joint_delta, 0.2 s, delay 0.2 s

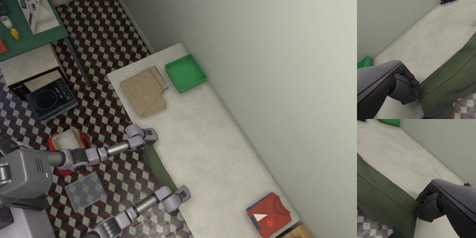R joints 28 -8 50 0 -49 -7, 607 -171 35, -11 3 -99, 98 18 -11, 0, tips 10 44 123, 21 50 126, 5 54 128, -11 47 121, -28 48 109. L joints 28 -7 51 0 -49 -7, 607 173 35, -11 -3 -99, -98 17 11, 0, tips 14 -38 125, 21 -51 126, 5 -51 127, -11 -47 122, -28 -48 109. Torso joints 598. Base. Camera 431 -291 1641, 23 30 -93, 87 -49 6

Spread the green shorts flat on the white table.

R499500502499501500501t513544471i498471484m500482490r500500500l500501500 L499500502500501499500t509453470i498529484m500517490r499499500l500500500
